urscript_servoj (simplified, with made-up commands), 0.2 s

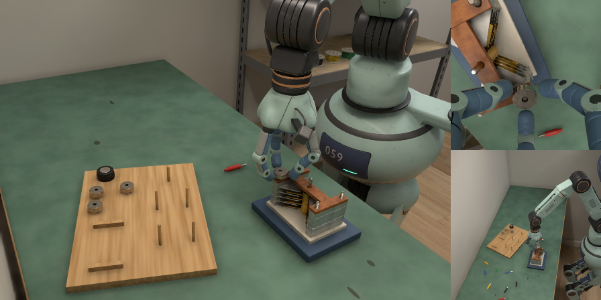R joints -12 13 113 -3 44 79, 404 86 101, 0 0 -100, 42 -91 0, 31, tips 0 -24 147, 21 12 147, -20 12 147. Torso joints 223. Base. Camera 890 457 497, -59 -62 -52, -74 67 3
servoj([-0.2029, 0.2333, 1.9779, -0.0487, 0.7618, 1.3726])
rq_move(199)
set_thumb([0.000, -0.024, 0.147])
set_index([0.021, 0.012, 0.147])
set_middle([-0.020, 0.012, 0.147])
set_torso([0.223])
set_base([0.000, 0.000, 0.0000])

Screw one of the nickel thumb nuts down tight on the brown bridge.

servoj([-0.2027, 0.2336, 1.9774, -0.0488, 0.7625, 0.8491])
rq_move(198)
set_middle([-0.021, 0.012, 0.147])
